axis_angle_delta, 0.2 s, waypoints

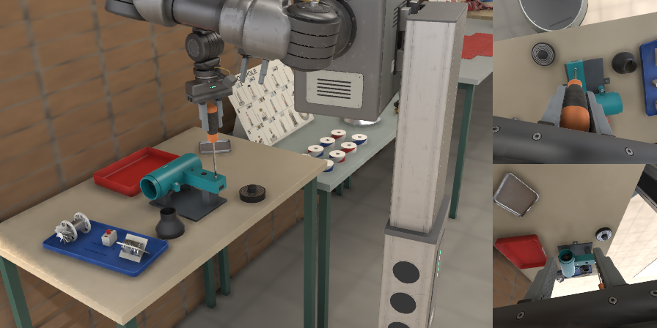R 470 -311 259, 0 53 -85, -100 0 0, 54. L 414 42 250, -1 0 -100, 54 84 -1, 29. Base. Camera -284 1199 791, 42 -80 -44, -90 -44 -4

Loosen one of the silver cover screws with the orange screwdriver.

right position: 0.1 0.0 0.0; rotation: 0.12 0.11 -0.99 0.1
left position: 0.1 0.0 -0.2; rotation: -0.36 -0.22 0.91 0.9; gripper: 0.0
base: 0.0 0.0 0.0
